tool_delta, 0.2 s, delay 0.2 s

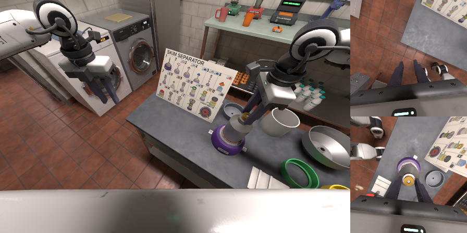R 276 361 261, 0 100 0, 21 0 98, 44. L -258 339 324, 0 100 1, 100 0 -3, 35. Base. Camera 588, 0 81 58, 100 0 0

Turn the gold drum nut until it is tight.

R500500500500500408500 L500500500 B500500500
